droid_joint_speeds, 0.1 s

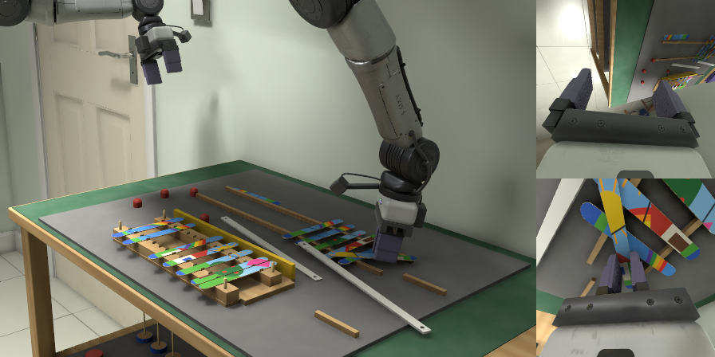R joints 39 40 -98 51 92 -40 -142, 384 -407 29, -13 9 -99, 47 88 2, 17. L joints -33 24 14 123 50 -85 15, 223 330 235, 10 -38 -92, 22 -89 40, 94. Torso joints 657. Base. Camera -268 -1322 492, 41 87 -29, 91 -42 1

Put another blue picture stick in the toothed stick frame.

[0.15, 0.26, -0.10, 0.49, -0.29, 0.03, 0.41, 0.84, 0.01, -0.01, -0.01, 0.00, -0.01, 0.00, 0.01, 0.00, -0.001, 0.000, 0.000, 0.00]
